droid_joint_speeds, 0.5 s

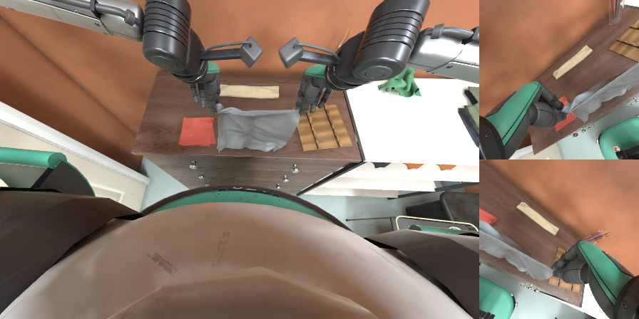R joints 82 59 -83 139 58 -86 78, 358 -123 397, -13 0 -99, 99 3 -13, 0, tips 14 42 125, 23 50 126, 4 50 127, -12 47 122, -27 49 109. L joints 117 49 -115 138 67 -75 94, 348 102 394, -15 0 -99, -99 -3 15, 0, tips 14 -37 125, 22 -48 125, 4 -48 126, -12 -47 122, -28 -49 109. Torso joints 357. Base. Head 6 66. Camera 71 6 721, 38 4 -92, 10 -99 0

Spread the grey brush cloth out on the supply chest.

[-0.15, -0.06, -0.13, -0.18, -0.30, 0.18, -0.02, 1.00, 0.000, 0.000, 0.000, 0.000, 0.000, 0.000, 0.000, 0.000, 0.000, 0.000, 0.000, 0.000, 0.000, 0.000, 0.000, -0.15, -0.10, -0.16, -0.17, -0.32, 0.14, 0.07, 1.00, 0.000, 0.000, 0.000, 0.000, 0.000, 0.000, 0.000, 0.000, 0.000, 0.000, 0.000, 0.000, 0.000, 0.000, 0.000, -0.001, 0.000, 0.000, 0.000, 0.00, 0.00]
